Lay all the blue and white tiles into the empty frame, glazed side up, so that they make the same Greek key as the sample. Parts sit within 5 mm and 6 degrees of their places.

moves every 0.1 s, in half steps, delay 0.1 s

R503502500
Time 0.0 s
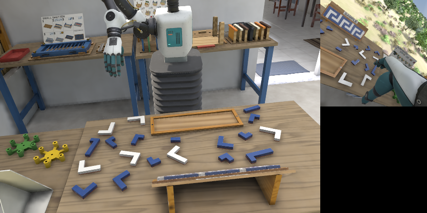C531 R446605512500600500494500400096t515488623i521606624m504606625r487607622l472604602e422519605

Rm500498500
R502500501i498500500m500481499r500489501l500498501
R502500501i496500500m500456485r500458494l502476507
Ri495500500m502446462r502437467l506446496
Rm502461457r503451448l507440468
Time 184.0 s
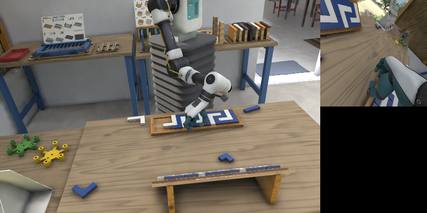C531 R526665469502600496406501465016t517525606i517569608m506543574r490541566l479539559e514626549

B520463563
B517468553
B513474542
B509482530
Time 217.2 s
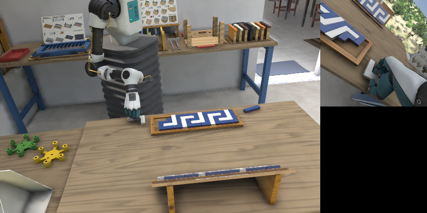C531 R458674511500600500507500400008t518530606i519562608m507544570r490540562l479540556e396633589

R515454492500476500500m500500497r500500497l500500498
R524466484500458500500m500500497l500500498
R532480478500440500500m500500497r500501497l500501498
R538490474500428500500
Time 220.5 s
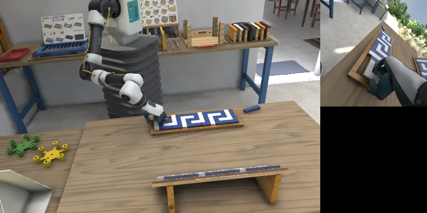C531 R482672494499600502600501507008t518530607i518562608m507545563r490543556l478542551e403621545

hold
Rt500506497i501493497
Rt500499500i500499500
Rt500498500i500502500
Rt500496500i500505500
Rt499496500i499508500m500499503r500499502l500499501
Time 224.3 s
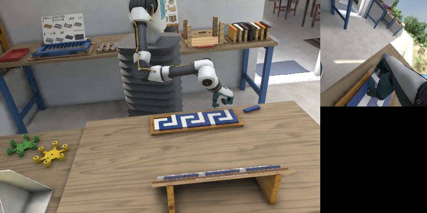C531 R563665512498600502592501540016t517525606i517569607m507544574r490540566l478539559e470619531

R511496502500514500500
R526492504500530500500
R542492507498546499500
R552496507498560499500
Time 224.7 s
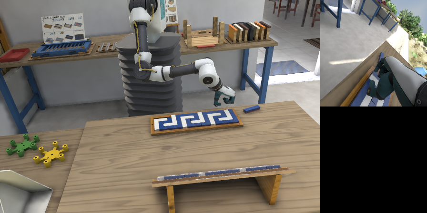C531 R567664512498600503597501526016t517525606i517569607m507544574r490540566l478539559e471620533

R554498507498566499500
R554500507497568500500
R557502507497568500500
R557504507497568500500
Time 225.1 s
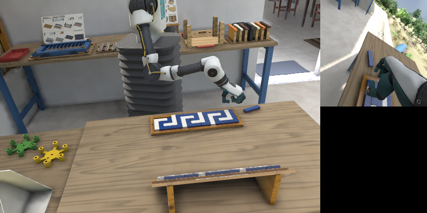C531 R577664513500600503599501484016t517525606i517569607m507544574r490540566l478539559e482628547

R557506507497568500500
R557506507496568502500
R557508507496568502500
R556508508497566500500
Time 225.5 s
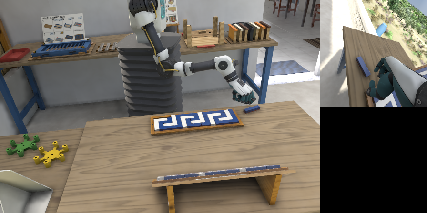C531 R589664514500600502578501437016t517525606i517569607m507544574r490540566l478539559e499629563

R552510507497560500500
R544510506497550500500
R530514505499536502500
R517516504499522502500
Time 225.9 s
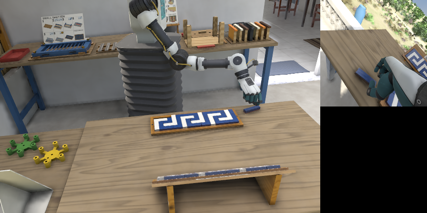C531 R601667515500600500541500409016t517525606i517569607m507544574r490540566l478539559e516622570

R507512504500512500500
hold
R499500502498500499500
hold
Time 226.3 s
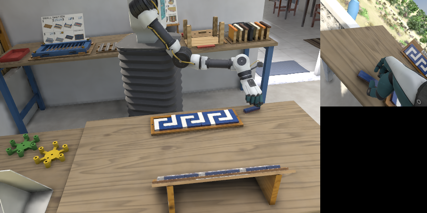C531 R603668515500600500534500406016t517525606i517569607m507544574r490540566l478539559e520619571

hold
R500510503
R499520502
R499526502
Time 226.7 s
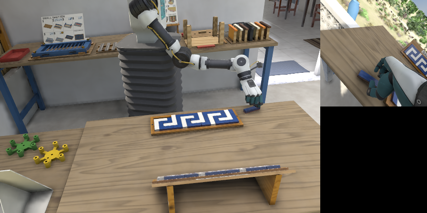C531 R603670515500600500534500406016t517525606i517569607m507544574r490540566l478539559e520620571

R499528502
R499522502
R500514500500500500500
hold
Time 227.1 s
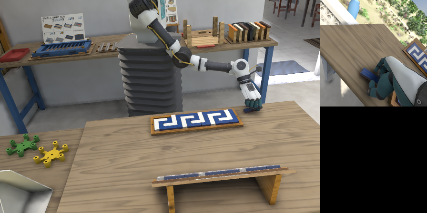C531 R603675515500600500534500406016t517525606i517569607m507544574r490540566l478539559e520620570

R500502503
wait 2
Rt500505500i500495500
hold
Ri500495500
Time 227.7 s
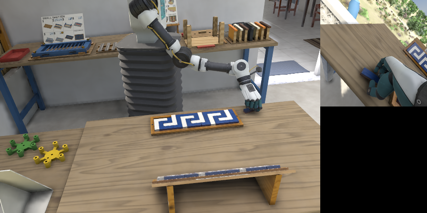C531 R603675515500600500534500406012t517528606i517566608m507544574r490540566l478539559e520619570

Ri500495500
hold
Rt500499499i500498499
Rt501504498i501495497m500500497r500501498l501500498
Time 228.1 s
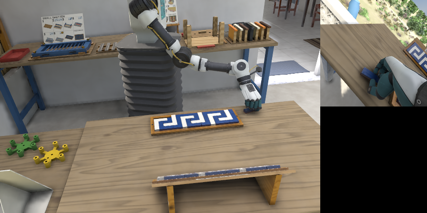C531 R603675515500600500534500406009t517530606i518562608m507544574r490540566l478539559e520619570

Rt501509496i502491495r500500497
R499498502t501510496m500500497r500500497l501500497
R499488502t501512495i502488494m500500497r500500497
R500474500m500500497r500500497l501500498
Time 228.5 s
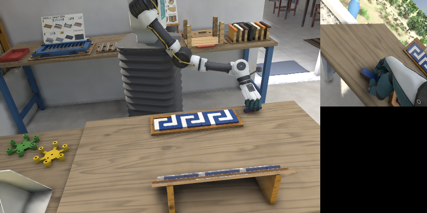C531 R603675515500600500534500406008t518530606i518562608m507544571r490540563l479539557e520619570

R502462501m500500497r500500497l500500498
R500460503m500500497r500500497l500500498
R500468503
R499478502i502488494m500500497r500501497l500501498
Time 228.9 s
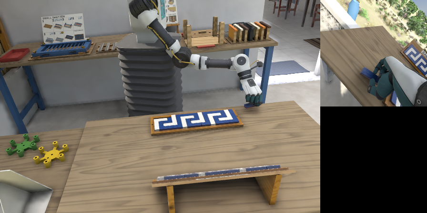C531 R603667515500600500534500406008t518530607i518562608m507544566r490540560l479540554e520620571

R499488502
hold
Rm500501498r500501499l500501498
hold
B499500499
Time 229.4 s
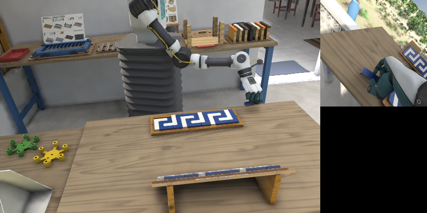C531 R603665515500600500534500406008t518530607i518562608m507545563r490541557l478541551e520620571

Rr499501499 B494499489
B486497472
B478496456
B474495449
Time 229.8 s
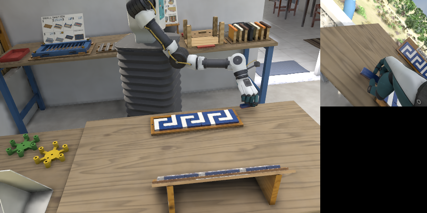C531 R593665509500600500528500404008t518530607i518562608m507545563r490542556l478541551e515620570

B476495453
B483496465
B492499483
hold
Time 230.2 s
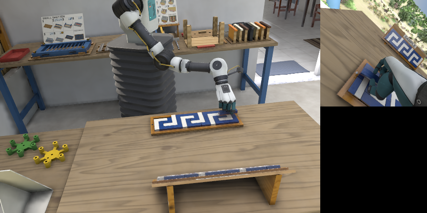C531 R568665497500600500517500401008t518530607i518562608m507545563r490542556l478541551e497620566

hold
hold
hold
hold
